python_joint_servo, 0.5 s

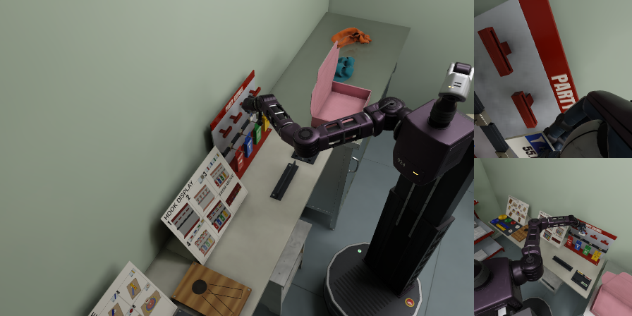R joints 82 12 92 88 -72 -40 -54, 333 -653 356, -40 -31 -86, 50 -86 8, 0, tips 12 33 104, 20 44 106, 5 45 105, -9 36 47, -18 35 42. Torso joints 929. Base. Camera 1028 447 1527, -32 -58 -75, -84 54 -6
arm.servo_j([1.430, 0.216, 1.611, 1.528, -1.252, -0.692, -0.946])
arm.gripper.move(0.000)
arm.move_thumb(0.012, 0.033, 0.104)
arm.move_index(0.020, 0.044, 0.106)
arm.move_middle(0.005, 0.045, 0.105)
arm.move_ring(-0.009, 0.036, 0.047)
arm.move_little(-0.018, 0.035, 0.042)
torso.move(0.929)
base.move(0.000, 0.000, 0.000)

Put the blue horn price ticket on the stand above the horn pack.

arm.servo_j([1.373, 0.440, 1.548, 1.042, -1.497, -0.690, -0.536])
arm.move_thumb(0.014, 0.043, 0.101)
arm.move_index(0.019, 0.039, 0.104)
arm.move_middle(0.005, 0.041, 0.103)
